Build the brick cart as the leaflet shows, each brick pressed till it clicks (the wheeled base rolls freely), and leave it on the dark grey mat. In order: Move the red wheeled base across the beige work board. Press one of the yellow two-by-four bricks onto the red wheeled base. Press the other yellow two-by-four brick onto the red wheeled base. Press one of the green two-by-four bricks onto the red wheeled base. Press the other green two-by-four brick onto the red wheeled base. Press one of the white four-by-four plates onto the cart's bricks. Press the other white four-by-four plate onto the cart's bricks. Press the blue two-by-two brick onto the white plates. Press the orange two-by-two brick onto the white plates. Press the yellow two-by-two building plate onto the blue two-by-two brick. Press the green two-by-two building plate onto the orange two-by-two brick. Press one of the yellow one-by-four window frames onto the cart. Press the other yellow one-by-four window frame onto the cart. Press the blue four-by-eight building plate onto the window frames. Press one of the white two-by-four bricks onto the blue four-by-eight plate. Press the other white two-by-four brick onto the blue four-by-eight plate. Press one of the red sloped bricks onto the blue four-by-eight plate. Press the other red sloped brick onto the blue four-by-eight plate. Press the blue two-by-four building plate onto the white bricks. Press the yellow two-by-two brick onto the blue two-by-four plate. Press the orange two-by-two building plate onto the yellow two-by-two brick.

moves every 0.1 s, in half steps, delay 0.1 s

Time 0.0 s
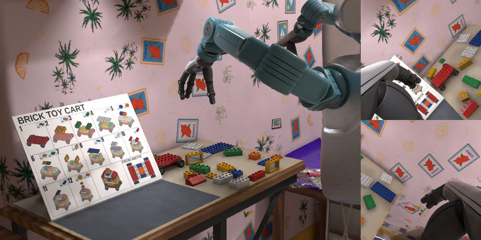C514 R587567699500600500437500578096t515488623i521606624m504606625e653530733 L510576622500600500563500423096t515512623i521394624m504394625e554545538

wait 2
R501502496496500499500
R501508488489502501500e506498502
R503512480482504501500e510496503
R507514472473504499500e513498506
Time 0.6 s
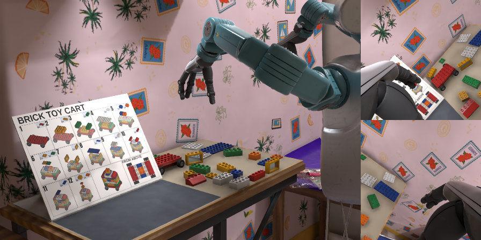C514 R588569698500600495438504578096t515488623i521606624m504606625e653530733 L510576622500600500563500423096t515512623i521394624m504394625e554545538

R508516463463506499500e515502510
R512516456456510498500e520500510
R515514446448516498500e523498510
R515506438440520496500e526502513
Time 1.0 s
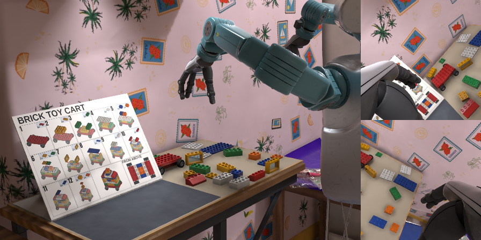C514 R590572688499594467442527577096t515488623i521606624m504606625e656530735 L510576622500600500563500423096t515512623i521394624m504394625e554545538

R515496433431526494500e530498511
R513484429423534491500e533500513
R511466427417540488500e536500513
R505448432410546485500e539504515
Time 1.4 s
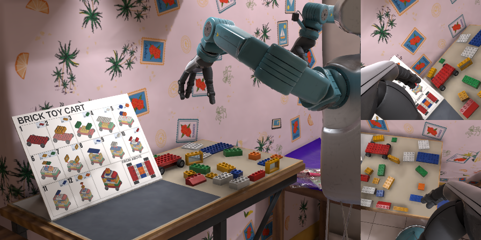C514 R592569672491566426460566563096t515488623i521606624m504606625e662530737 L510576622500600500563500423096t515512623i521394624m504394625e554545538

R496432443404554480500e540504514
R485416460399560474500e543504513
R474404485395566468500e544504512
R463398512390570465500e546508513
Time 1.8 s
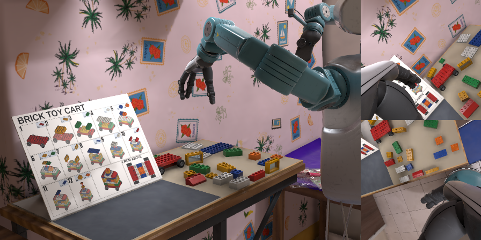C514 R589551660461508408490599513096t515488623i521606624m504606625e670530739 L510576622500600500563500423096t515512623i521394624m504394625e554545538

R457400542386572461500e547508511
R451410576382574456500e547508509
R450426606381574454500e547510509
R456450631381574454500e547514509
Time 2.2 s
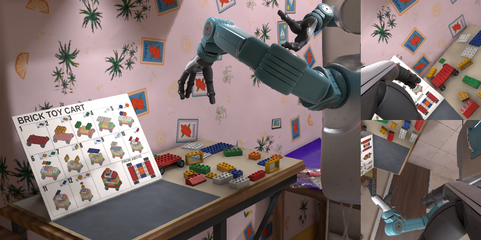C514 R578530673417466456504575434096t515488623i521606624m504606625e680531741 L510576622500600500563500423096t515512623i521394624m504394625e554545538

R467478649381574454500
R482508659381574454500
R499534660384574457500e546514503
R519558650387574459500e542516502
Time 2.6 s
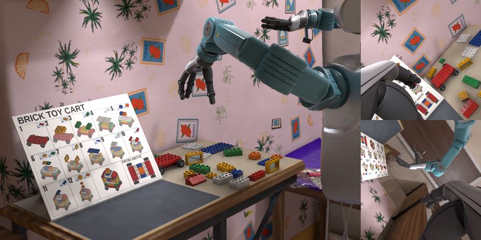C514 R572528708405493530470502405096t515488623i521606624m504606625e690533743 L510576622500600500563500423096t515512623i521394624m504394625e554545538

R536582635391572460500e540514501
R552594615397570462500e541512499
R565602595403568465500e535512497
R574604571412564466500e535512497
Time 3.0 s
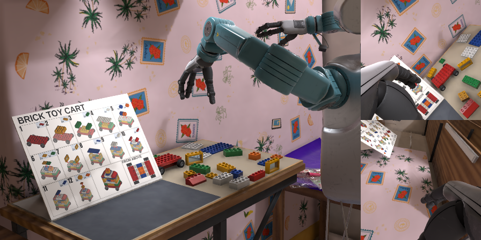C514 R582548736436553555423457453096t515488623i521606624m504606625e699536743 L510576622500600500563500423096t515512623i521394624m504394625e554545538

R578598549422560467500
R581590530431556468500
R579580513439550470500
R573570504448544472500
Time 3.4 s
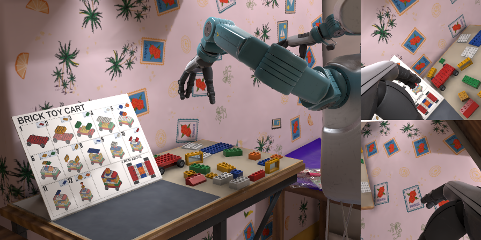C514 R600570744473590533407467514096t515488623i521606624m504606625e706540742 L510576622500600500563500423096t515512623i521394624m504394625e554545538

R565556498456538475500
R556544493463532479500
R544534489472524481500
R533524490481518485500
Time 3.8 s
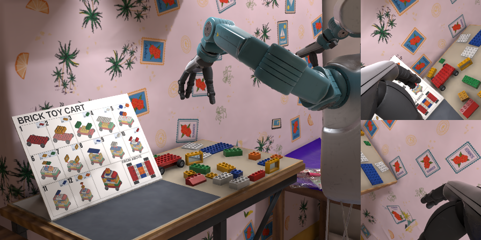C514 R614582743494600508411491545096t515488623i521606624m504606625e710542742 L510576622500600500563500423096t515512623i521394624m504394625e554545538

R521514493489510491500
R510506497494504495500
hold
R500500500500500500500
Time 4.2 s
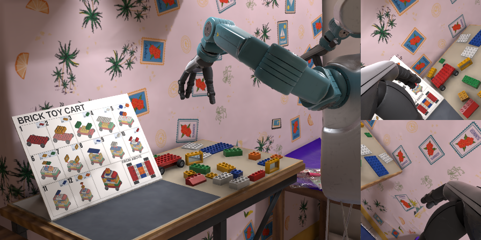C514 R618584741500600500414500551096t515488623i521606624m504606625e711543742 L510576622500600500563500423096t515512623i521394624m504394625e554545538

Re504492495
hold
hold
hold
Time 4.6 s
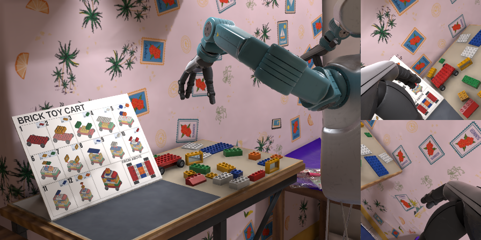C514 R618584741500600500414500551096t515488623i521606624m504606625e712542741 L510576622500600500563500423096t515512623i521394624m504394625e554545538

Li501500500m501500500
Li502500500m502500500
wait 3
Li501500500
hold
L496504505t500497501i501506501m500503500
L486524524500498500500t500492501i500508501m500509500
L472546549500496500500t500489501i500507501m500511500
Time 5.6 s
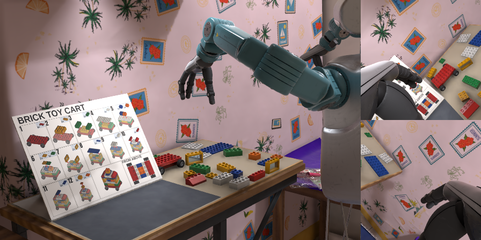C514 R618584741500600500414500551096t515488623i521606624m504606625e711542741 L510576623500600500564500423096t515511623i524398625m506395625e553545539

L458564569500496500500t500494500i500505500m500505500
R499500502 L450574580500494500500t500496500i500504500m500504500
L448580586500494500500t500491501i500506500m500505500
L446582588502494501500t500498500i500501500m500502500
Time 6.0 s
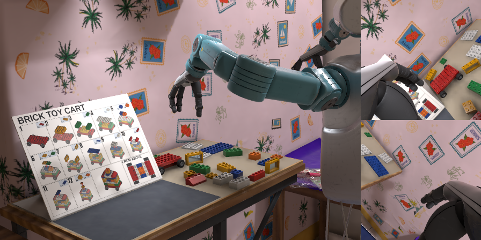C514 R618584741500600500414500551096t515488623i521606624m504606625e711542741 L501590637501600499566499425082t515502624i524405625m506404625e539551548

L446584588502492501500e428658601
L448584589500492503500
L448580592500494503500t500502500
L448582589499494502500
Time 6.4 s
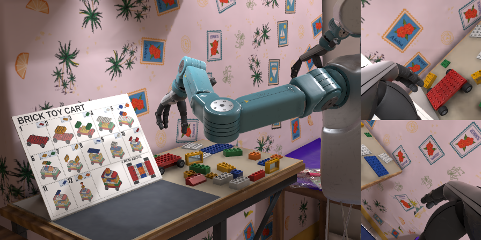C514 R618584741500600500414500551096t515488623i521606624m504606625e711542741 L490608656501600500570500428079t515500624i524406626m506406625e523580568

L451576581499494502500
L459570572500494503500
L472564549
L483556528500498503500
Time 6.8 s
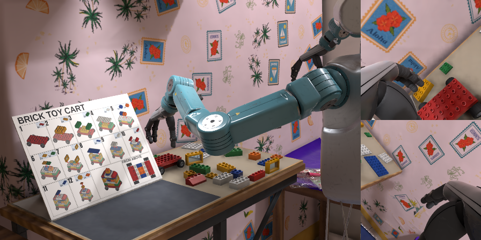C514 R618584741500600500414500551096t515488623i521606624m504606625e711542741 L481624672501600500573499431080t515501625i524406626m506405625e521594588

L493534509
L498512503
hold
hold
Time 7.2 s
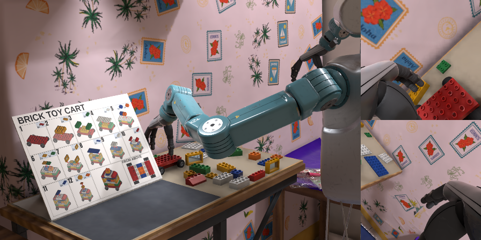C514 R618584741500600500414500551096t515488623i521606624m504606625e711542741 L479630674500600500573500432080t515501625i524406626m506405625e522598591

L501520498
L502538497502498501500
L502542497
L501534498
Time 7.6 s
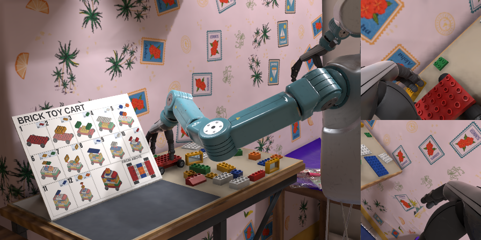C514 R618584741500600500414500551096t515488623i521606624m504606625e711542741 L479635674500600500574500432080t515501625i524406626m506405625e523599590

L500522500
hold
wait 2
Lt500496500i500504500m500505500
hold
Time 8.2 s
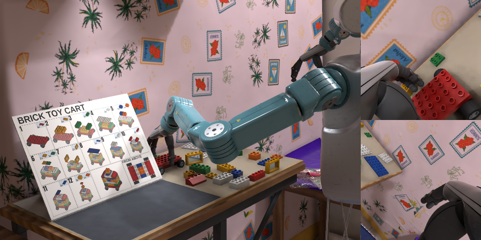C514 R618584741500600500414500551096t515488623i521606624m504606625e711542741 L479638674500600501574501433080t515501625i524406626m506405625e524601590

Lt500496500i500504500m500505500
Lt500496500i500505500m500505500
Lt500496500m500505500
Lt500496500i500505500m500505500
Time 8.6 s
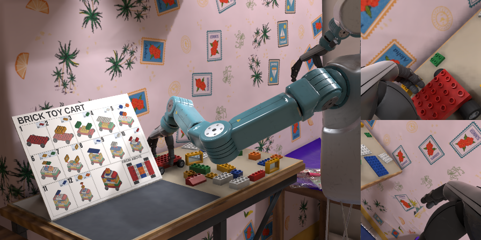C514 R618584741500600500414500551096t515488623i521606624m504606625e711542741 L479638674500600501574501433070t515496625i524411625m506411625e524601590

Lt500496500i500505500m501505500
Lt500496500i500505500m501505500
Lt500501500i500505500m500505500
Lt500499500i500501500m500501500
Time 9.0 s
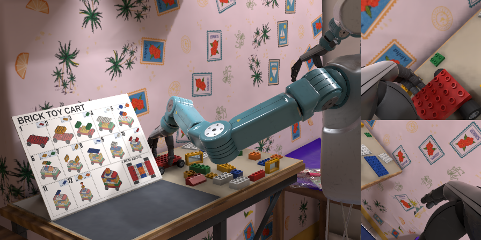C514 R618584741500600500414500551096t515488623i521606624m504606625e711542741 L479638674500600501574501433061t515493624i524416625m507417625e524601590

Lt500485499i499506499m500506498
Lt502468496i499512499m500512497
Lt503459491i499518497m499518495
Lt503461492
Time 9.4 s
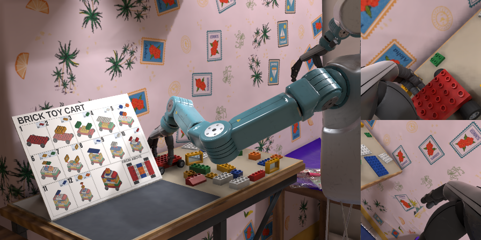C514 R618584741500600500414500551096t515488623i521606624m504606625e711542741 L479638674500600501574501433058t515492624i524418625m507418625e524601590

Lt503461491i498521497m499520495
hold
hold
hold
L504470501500496500500
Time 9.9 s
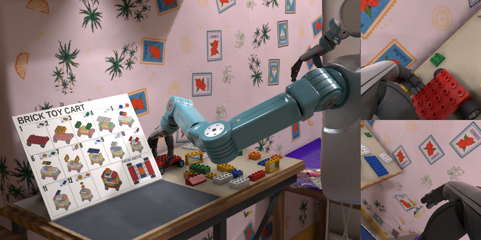C514 R618584741500600500414500551096t515488623i521606624m504606625e711542741 L479638674500600501574501433057t515490625i523418625m506418625e524601590

L509440502500494500500
L525418507500490500500
L545418510498488499500
L573438517498486499500
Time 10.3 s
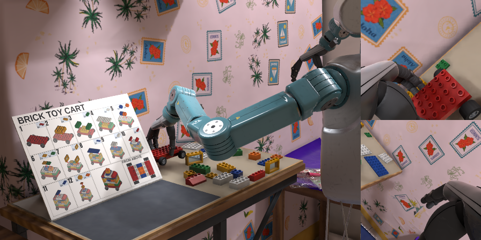C514 R618584741500600500414500551096t515488623i521606624m504606625e711542741 L482628674500600501577501436057t516490625i523418625m506418625e522598591

L595464521498484499500e497500526
L600486522500486500500
L589496519500488500500
L576502517498492499500
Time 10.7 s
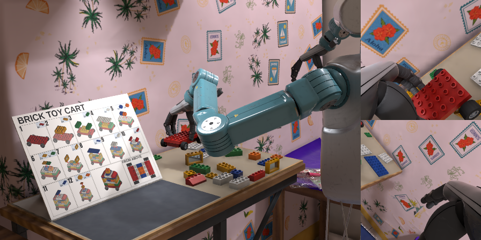C514 R618584741500600500414500551096t515488623i521606624m504606625e711542741 L500619678500600500583501444057t516490625i523418625m506418625e522598596

L561502513498494499500
L535502507498496499500
L513500503
L502500501t502461490
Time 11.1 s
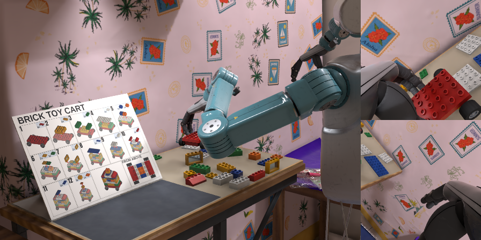C514 R618584741500600500414500551096t515488623i521606624m504606625e711542741 L512619681500600500586500449057t516490625i523418625m506418625e523601602

hold
hold
R500496500e496508505 L500494500
R501482498e494516511 L500480500e510496503
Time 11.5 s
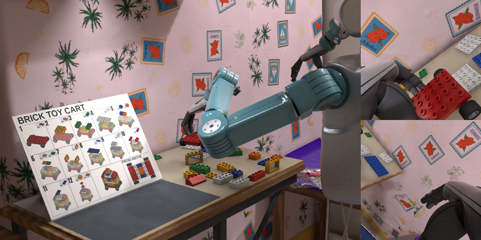C514 R618584741500600500414500551096t515488623i521606624m504606625e711542741 L513619681500600500586500449057t515490624i523418625m506418625e523601602

R502466497e493512512 L501464498502500501500e518488506
R502452497e491502508 L501452498e519478508
R501444498502500501500e487496507 L501444498e519472512
R500450500e489490504 L500450500e518470509
